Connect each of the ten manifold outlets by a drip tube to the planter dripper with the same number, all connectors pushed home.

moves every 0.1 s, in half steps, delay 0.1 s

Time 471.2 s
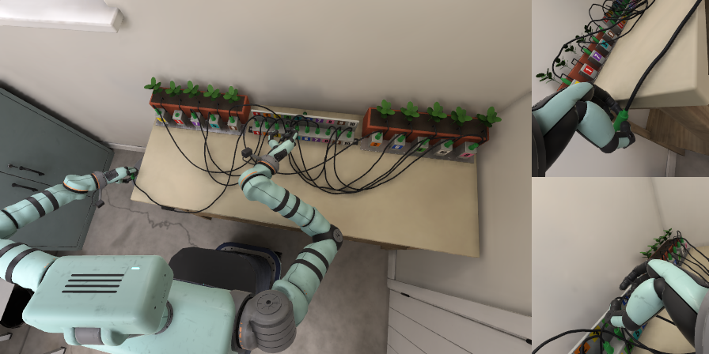C573 R493684342489534594599492514010t514523590i514556591m505536562e525710260 L343739325514597517422522441004t515474590i515451591m505464562e297653254

Lt501492496i501507496
Lt500497499i500503499m500500497
hold
Lm500500497
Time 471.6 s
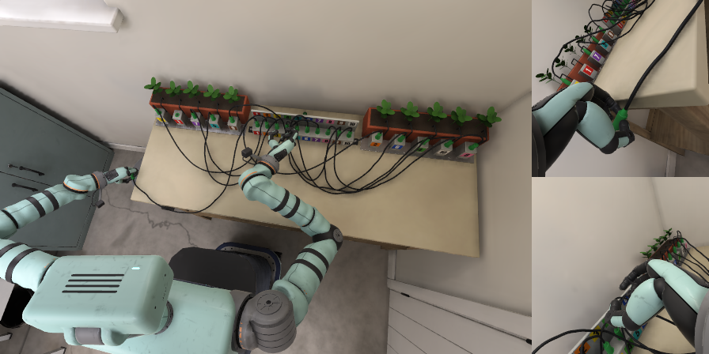C573 R493684342489534594599492514010t514523590i514556591m505536562e525710260 L343739325514597517422522441003t515473590i515451591m505463558e297653254

Lt501494498i501506498
hold
Lm500500498
hold
hold
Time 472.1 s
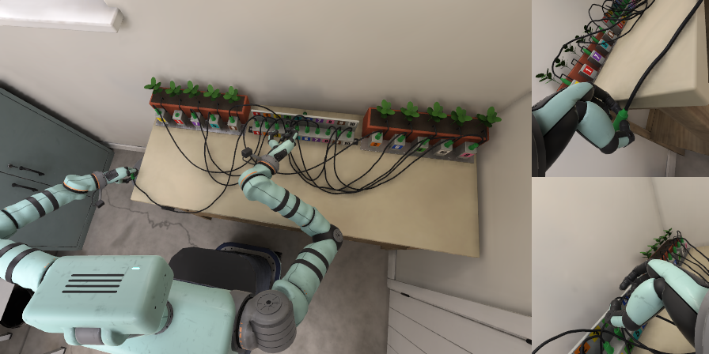C573 R493684342489534594599492514010t514523590i514556591m505536562e525710260 L343739325514597517422522441003t515473590i515452592m505463555e297653254

Li501506497m500500498
L498490498
L496482500
L494472499
L496462500t501494498m500499499
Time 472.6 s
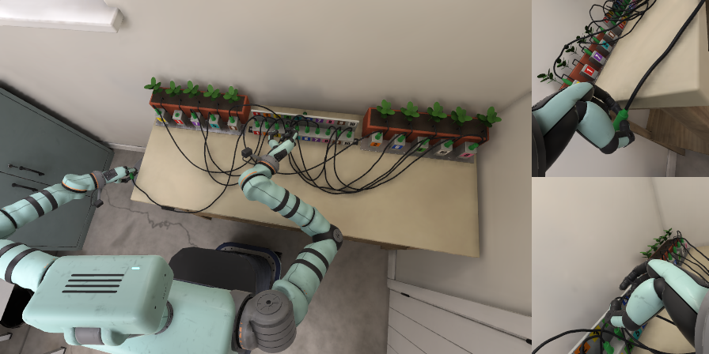C573 R493684342489534594599492514010t514523590i514556591m505536562e525710261 L343737325514597517422522441003t515473590i515452592m505463553e297650254

L498456500
L498452502
L500458500
L502466498
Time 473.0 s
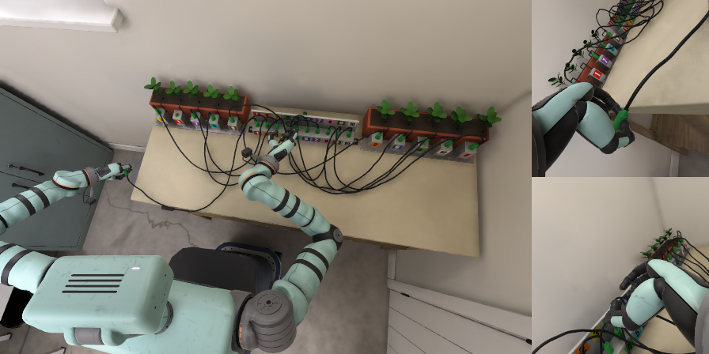C573 R493684342489534594599492514010t514523590i514556591m505536562e525710260 L342727326514597518422522441003t515473590i515452592m505462553e299643252

L502480498
L502490498
hold
hold
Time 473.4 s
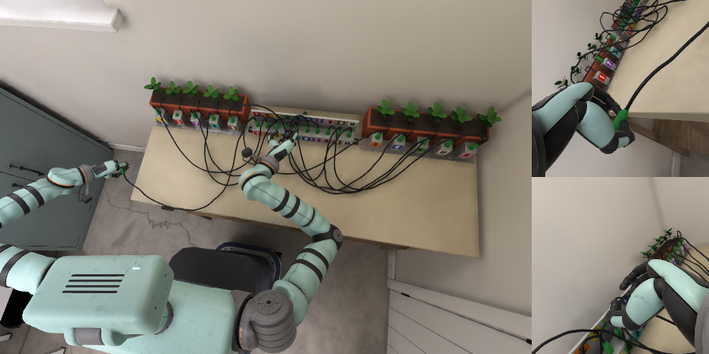C573 R493684342489534594599492514010t514523590i514556591m505536562e525710261 L342724326514597517422522441003t515473590i515452592m505462553e300641252

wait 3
L501498494
hold
L500496496
hold
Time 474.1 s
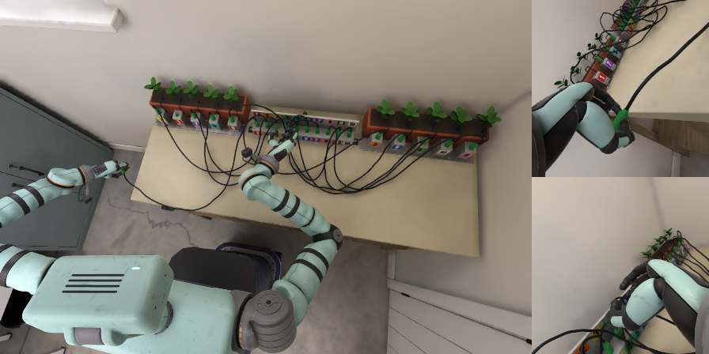C573 R493684342489534594599492514010t514523590i514556591m505536562e525710261 L342725326514597518422522441003t515473590i515452592m505462553e300641252

hold
L500490496499496494500
L500482498499490488500
L500474498498484478500
L502466500499480470500
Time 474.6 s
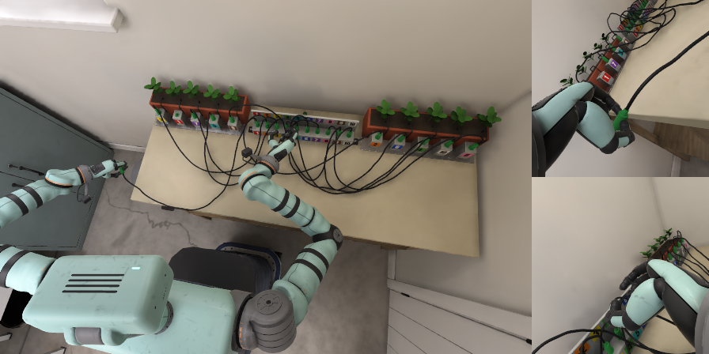C573 R493684342489534594599492514010t514523590i514556591m505536562e525710261 L342722326523596518429529436003t515473590i515452592m505462553e300639251

L506462505500474464500
L509460509500470460500
L515458516502468458500i501507496
L522458522504468456500
